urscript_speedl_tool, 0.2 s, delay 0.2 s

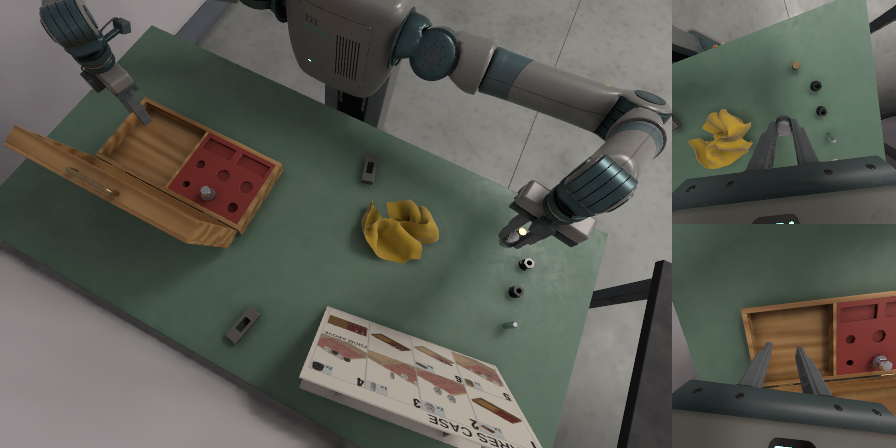R -461 774 562, 1 100 0, 74 -1 -67, 44. L 412 729 234, 0 100 -1, 80 0 -61, 27. Base. Camera 900, 4 94 33, 100 -4 0

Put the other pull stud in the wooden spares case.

speedl(in_tool([0.000, 0.000, 0.000, 0.00, 0.00, 0.00]), a=5) # right
rq_move(167) # right
speedl(in_tool([-0.022, -0.051, 0.032, 0.00, 0.00, 0.00]), a=5) # left
rq_move(255) # left
set_base([0.000, 0.000, 0.00])
